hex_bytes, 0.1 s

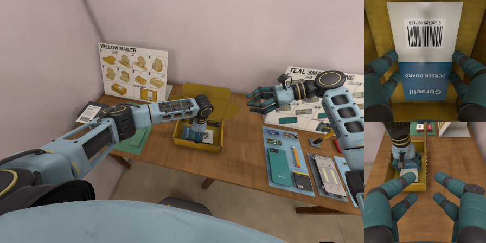R 287 409 379, -80 58 18, 22 0 97, 25, tips 18 -21 131, 19 21 131, -19 21 131, -19 -20 131. L 79 613 346, 0 100 -1, -20 -1 -98, 74, tips 19 45 131, 19 -46 131, -19 -45 131, -19 45 131. Base. Head 12 55. Camera 628, 0 82 57, 100 0 0

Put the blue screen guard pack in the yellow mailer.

800800800800800800C528008008008008008008008008008008008007F78057FD80080080077F800800800800800800800800800800800800800800800800800
